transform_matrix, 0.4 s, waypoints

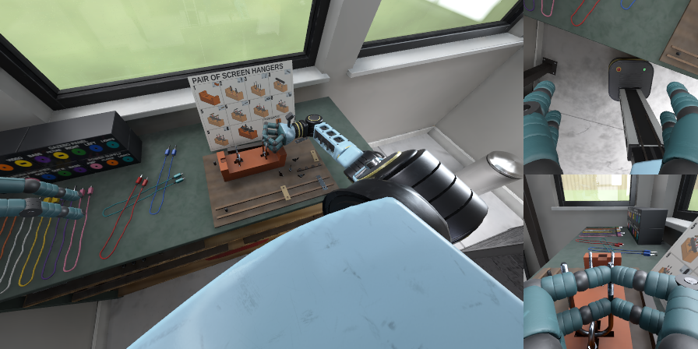R 481 -308 132, 31 95 -4, 95 -31 0, 0, tips 19 -6 108, 19 6 108, -19 6 108, -19 -6 108. L 361 198 379, 0 0 -100, 0 -100 0, 112, tips 19 66 131, 19 -66 131, -19 -66 131, -19 66 131. Base. Head -36 58. Camera 108 -41 630, 42 -31 -85, -59 -81 0
right matrix: 0.009 0.949 0.315 0.481 0.041 -0.315 0.948 -0.308 0.999 0.004 -0.042 0.132; gripper: 0.000; thumb: 0.019 -0.006 0.108; index: 0.019 0.006 0.108; middle: -0.019 0.006 0.108; ring: -0.019 -0.006 0.108
left matrix: 1.000 0.001 -0.002 0.361 0.001 -1.000 0.000 0.198 -0.002 0.000 -1.000 0.379; gripper: 0.112; thumb: 0.019 0.066 0.131; index: 0.019 -0.066 0.131; middle: -0.019 -0.066 0.131; ring: -0.019 0.066 0.131
base: 0.000 0.000 0.000
head: -0.632 1.019

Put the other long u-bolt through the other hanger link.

right matrix: 0.005 0.950 0.314 0.481 0.043 -0.313 0.949 -0.308 0.999 0.009 -0.042 0.126; thumb: 0.019 0.003 0.100; index: 0.019 -0.008 0.095; middle: -0.019 -0.009 0.095; ring: -0.019 0.009 0.094
left matrix: 1.000 0.001 -0.001 0.360 0.001 -1.000 -0.001 0.199 -0.001 0.001 -1.000 0.379
